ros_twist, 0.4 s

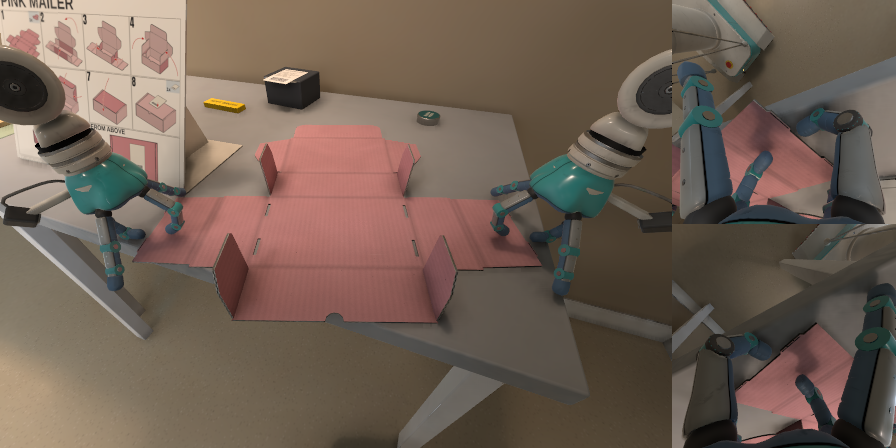R 450 -253 805, 0 24 -97, -2 97 24, 39, tips 0 -26 111, 96 0 109, 0 27 111, -96 0 109. L 432 283 804, 1 -22 -97, -3 97 -22, 39, tips 0 26 110, 94 0 111, 0 -27 111, -94 0 111. Base. Head 2 44. Camera 157 3 1098, 72 3 -69, 4 -100 0

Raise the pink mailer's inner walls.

right_twist: {linear: {x: 0.000, y: 0.015, z: 0.001}, angular: {x: 0.00, y: 0.00, z: 0.00}}
right_gripper: {position: 0.041}
right_thumb: {thumb_x: 0.000, thumb_y: 0.000, thumb_z: 0.000}
right_index: {index_x: 0.000, index_y: 0.000, index_z: 0.000}
right_middle: {middle_x: 0.000, middle_y: 0.000, middle_z: 0.000}
right_ring: {ring_x: 0.000, ring_y: 0.000, ring_z: 0.000}
left_twist: {linear: {x: 0.002, y: -0.015, z: 0.001}, angular: {x: 0.00, y: 0.00, z: 0.00}}
left_gripper: {position: 0.041}
left_thumb: {thumb_x: 0.000, thumb_y: 0.000, thumb_z: 0.000}
left_index: {index_x: 0.000, index_y: 0.000, index_z: 0.000}
left_middle: {middle_x: 0.000, middle_y: 0.000, middle_z: 0.000}
left_ring: {ring_x: 0.000, ring_y: 0.000, ring_z: 0.000}
cmd_vel: {linear: {x: 0.000, y: 0.000}, angular: {z: 0.000}}
head: {pan: 0.00, tilt: 0.00}
